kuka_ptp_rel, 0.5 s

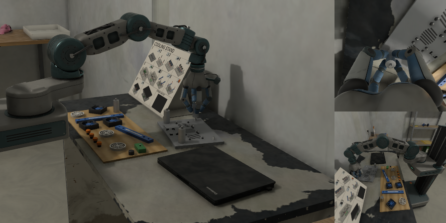R joints -21 25 67 49 -1 65 -158, 744 22 68, 0 0 -100, -90 43 0, 20, tips 0 -18 157, 19 0 158, 0 20 157, -20 0 157. Torso joints 576. Base. Camera -310 -1392 641, 51 80 -32, 84 -54 1

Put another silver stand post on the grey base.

PTP_REL {A1 0.34, A2 -0.45, A3 1.52, A4 -0.22, A5 0.04, A6 -1.29, A7 0.07}
GRIP(5.3)
